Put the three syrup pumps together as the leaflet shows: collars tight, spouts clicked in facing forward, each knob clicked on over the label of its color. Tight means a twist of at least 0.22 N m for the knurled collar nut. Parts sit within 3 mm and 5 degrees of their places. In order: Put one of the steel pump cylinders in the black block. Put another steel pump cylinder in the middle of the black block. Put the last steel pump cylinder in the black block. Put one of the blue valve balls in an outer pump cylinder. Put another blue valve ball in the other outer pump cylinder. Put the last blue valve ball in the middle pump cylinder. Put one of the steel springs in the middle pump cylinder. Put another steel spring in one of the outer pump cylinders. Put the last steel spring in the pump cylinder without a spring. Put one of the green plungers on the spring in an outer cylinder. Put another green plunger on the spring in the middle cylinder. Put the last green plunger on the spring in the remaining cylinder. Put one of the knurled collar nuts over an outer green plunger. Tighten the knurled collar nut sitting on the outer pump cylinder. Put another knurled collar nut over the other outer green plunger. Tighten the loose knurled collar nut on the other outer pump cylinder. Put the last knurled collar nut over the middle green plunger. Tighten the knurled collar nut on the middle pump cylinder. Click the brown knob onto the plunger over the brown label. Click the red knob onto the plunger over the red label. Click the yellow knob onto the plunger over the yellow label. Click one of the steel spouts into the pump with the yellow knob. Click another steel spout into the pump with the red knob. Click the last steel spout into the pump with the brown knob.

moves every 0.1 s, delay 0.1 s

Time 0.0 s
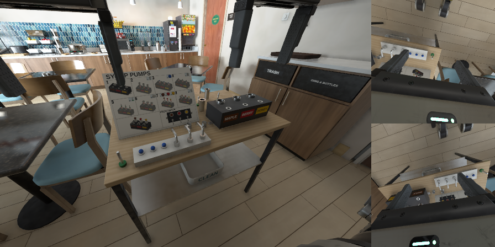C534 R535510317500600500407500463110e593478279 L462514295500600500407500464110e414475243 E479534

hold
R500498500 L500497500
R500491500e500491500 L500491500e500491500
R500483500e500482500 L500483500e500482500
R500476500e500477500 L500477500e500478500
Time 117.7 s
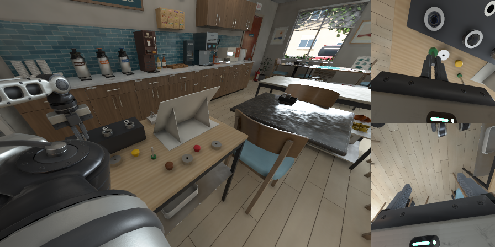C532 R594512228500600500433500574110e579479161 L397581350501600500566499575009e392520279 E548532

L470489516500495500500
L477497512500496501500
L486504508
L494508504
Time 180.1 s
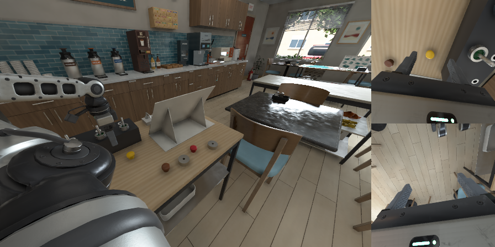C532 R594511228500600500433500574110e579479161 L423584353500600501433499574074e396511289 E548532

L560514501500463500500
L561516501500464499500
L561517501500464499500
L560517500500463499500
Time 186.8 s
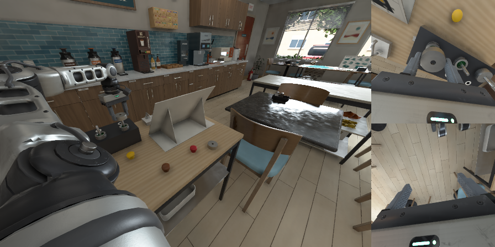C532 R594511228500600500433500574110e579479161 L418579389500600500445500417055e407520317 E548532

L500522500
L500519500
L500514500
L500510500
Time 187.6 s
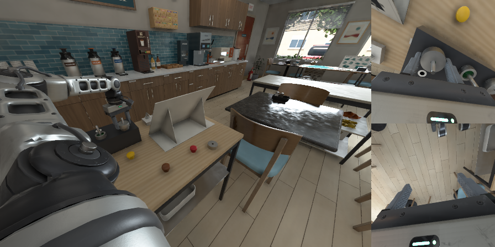C532 R594511228500600500433500574110e579479161 L418590389500600500445500417055e408522319 E548532

L501501500500523500500
L501501500500546500500
L501501500500555500500
L501501499500556500500
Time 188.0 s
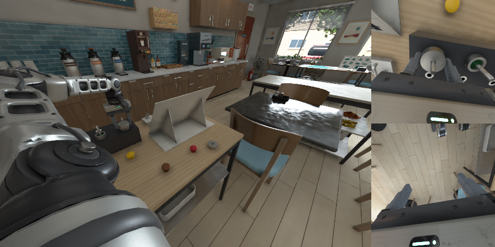C532 R594511228500600500433500574110e579479161 L418590389500600500421500439055e408522319 E548532

L500501499500556500500
L500501499500556500500
L500501499500556500500
L500501499499556500500
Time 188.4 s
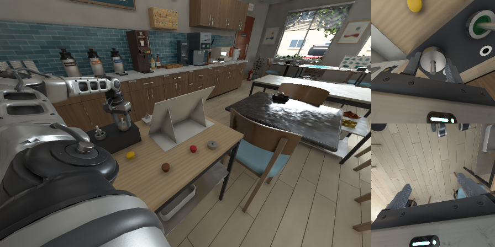C532 R594511228500600500433500574110e579479161 L418590389500600500404500527055e407523318 E548532

L500501499499556500500
L500501499499556500500
L500501499499556500500
L500501499499556500500
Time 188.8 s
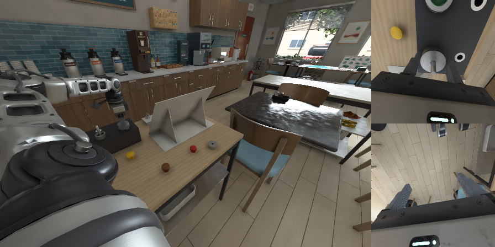C532 R594511228500600500433500574110e579479161 L418590389500600501446499584055e407523318 E548532

L500501500499556500500e499506499
L500501500499556500500
L500501500499556500500
L500501500499556500500
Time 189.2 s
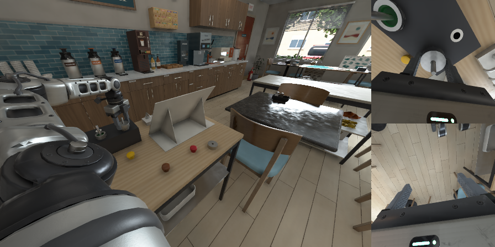C532 R594511228500600500433500574110e579479161 L418591389500600501535499593055e407525318 E548532

L500501500499556500500
L500501500499556501500
L500500500500556501500
L500500500500553501500
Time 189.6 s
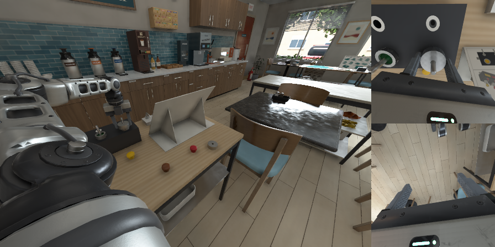C532 R594511228500600500433500574110e579479161 L418591389500600500593499537055e407525318 E548532

L500500500500533501500
L500500500500512501500
hold
hold
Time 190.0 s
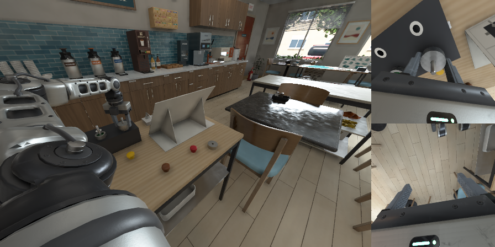C532 R594511228500600500433500574110e579479161 L418591389500600500600500498055e407525318 E548532

L500500500500500501510
L500500500500500501509
hold
hold
L500500500500496500500
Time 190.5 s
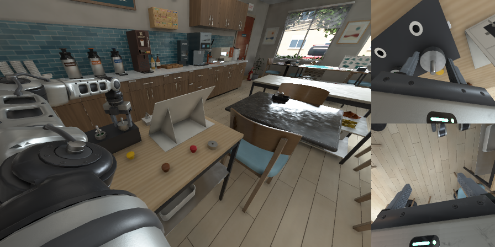C532 R594511228500600500433500574110e579479161 L418591389500600500600500498064e407525318 E548532

L500500500500477500500
L500500500500456500500
L500500500500446500500
L500500500500444500500
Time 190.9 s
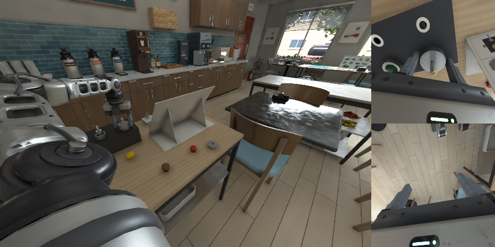C532 R594511228500600500433500574110e579479161 L418591389500600500595500530064e407525318 E548532

L500500500500443500500
L500500500500443500500
L500500500500444500500
L500500500500444500500
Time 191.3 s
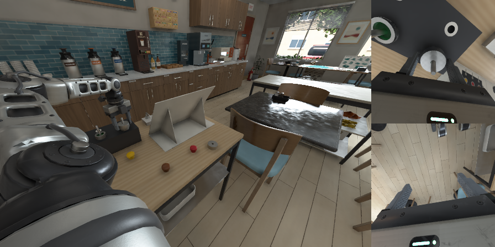C532 R594511228500600500433500574110e579479161 L418591389500600500541500591064e407524318 E548532

L500500500500444500500e500502501
L500500500500444500500
L500500500500443500500
L500500500500443501500
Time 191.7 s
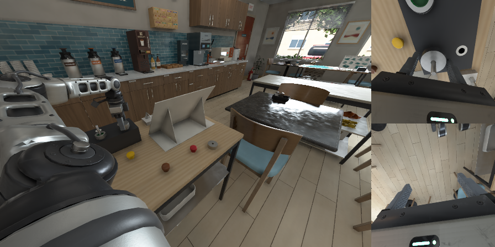C532 R594511228500600500433500574110e579479161 L418590389500600500461500592064e407524318 E548532

L500500500500444500500
L500500500500444500500
L500500500500443500500
L500500500500444500500
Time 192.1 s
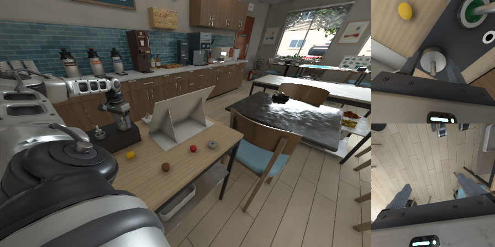C532 R594511228500600500433500574110e579479161 L418590389500600500405500532064e407523318 E548532

L500500500500444500500
L500500500500444500500
L500500500500443500500
L500500500500443500500
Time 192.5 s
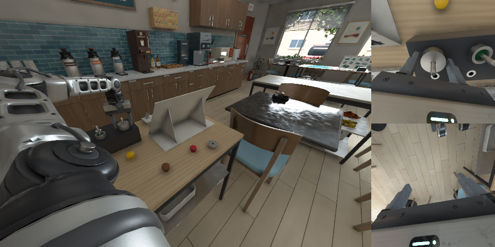C532 R594511228500600500433500574110e579479161 L418591389500600500413500451064e408522319 E548532

L500500500500444500500
L500500500500444500500
L500500500501444501500e499500499
L500500500501444501500
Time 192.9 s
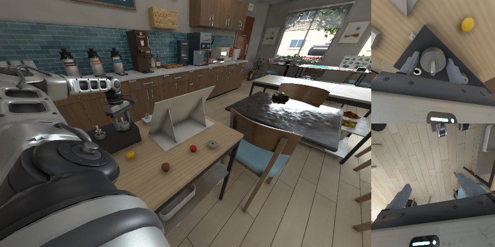C532 R594511228500600500433500574110e579479161 L418591389500600500468500405064e408521319 E548532

L500500500500444500500
L500500500500443500500
L500500500500443500500
L500500500500447500500
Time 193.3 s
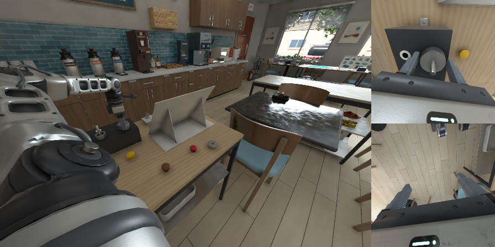C532 R594511228500600500433500574110e579479161 L418591389500600500557500418064e408521319 E548532

L500500500500467500500
hold
hold
L499500500500500500500
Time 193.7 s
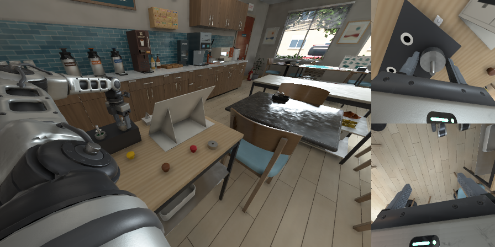C532 R594511228500600500433500574110e579479161 L418591389500600500590500456064e409520319 E548532

L499500500500500500480
hold
hold
hold
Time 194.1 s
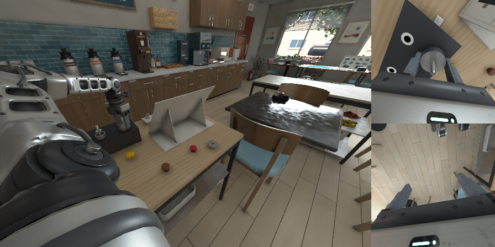C532 R594511228500600500433500574110e579479161 L418591389500600500590500456054e409520319 E548532

L500500500500504500500
L500500500500523500500
L500500500500544500500
L500500500500554500500
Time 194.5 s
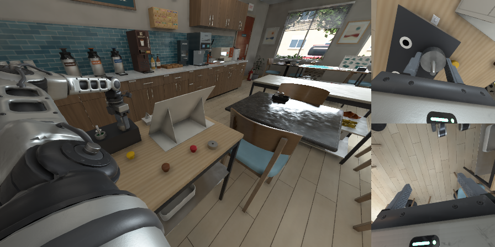C532 R594511228500600500433500574110e579479161 L418591389500600500583500444054e408520319 E548532

L500500500500556500500
L500500500500556500500
L500500500500556500500
L500500500500557500500
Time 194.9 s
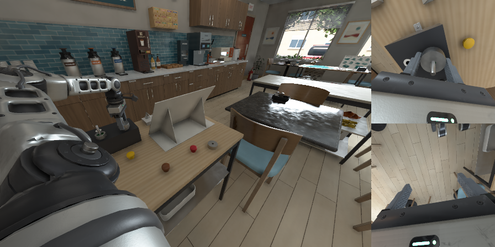C532 R594511228500600500433500574110e579479161 L418591389500600500506500400054e408521319 E548532

L500500500500557500500
L500500500499556500500
L500500500499556500500
L500500500499557500500
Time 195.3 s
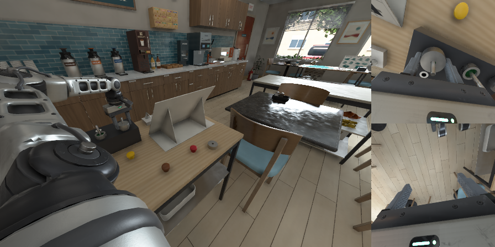C532 R594511228500600500433500574110e579479161 L418591389500600500438500422054e408522318 E548532

L500500500499557500500
L500500500499556500500
L500500500499556500500
L500500500500556500500
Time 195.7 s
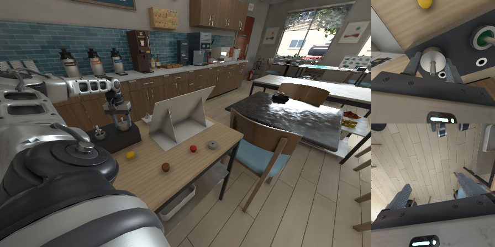C532 R594511228500600500433500574110e579479161 L418591389500600500400500504054e407523318 E548532

L500500500500556500500
L500500500500557500500
L500500500500557500500
L500500500500556500500
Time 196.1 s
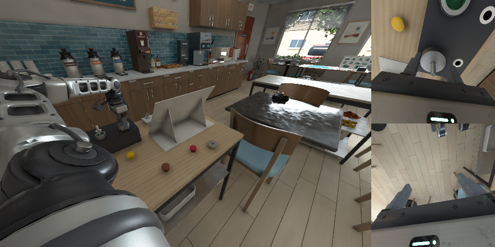C532 R594511228500600500433500574110e579479161 L418591389500600500436500577054e407523318 E548532

L500500500500556500500
L500500500500556500500
L500500500500557500500
L500500500500557500500
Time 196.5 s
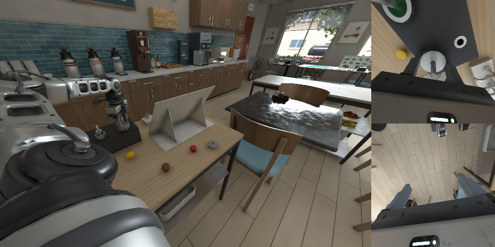C532 R594511228500600500433500574110e579479161 L418591389500600500514500599054e407524318 E548532

L500500500499556500500
L500500500499556500500
L500500500500556500500
L500500500500556500500
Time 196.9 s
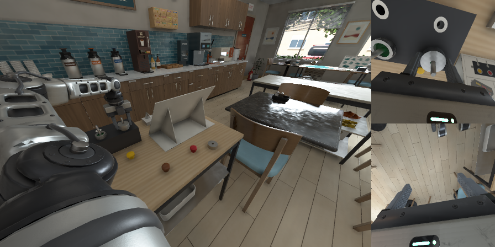C532 R594511228500600500433500574110e579479161 L418591389500600500576500564054e407525318 E548532

L500500500500553500500
L500500500500534500500
hold
hold
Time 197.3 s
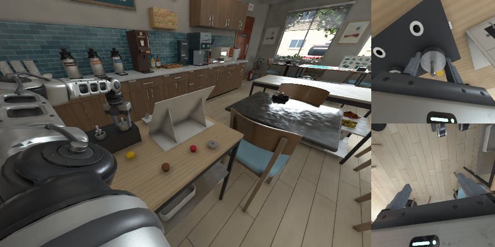C532 R594511228500600500433500574110e579479161 L418591389500600500600500499054e407525318 E548532

hold
L500500500500500500510
hold
hold
hold
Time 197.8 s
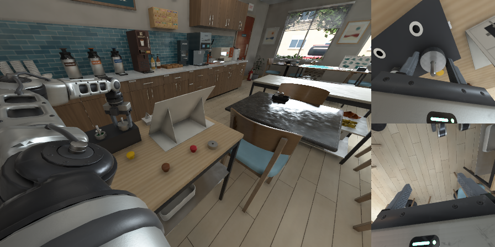C532 R594511228500600500433500574110e579479161 L418591389500600500600500498064e407525318 E548532

L500500500500487500500e499504500
L500500500500465500500
L500500500500450500500
L500500500500445501500
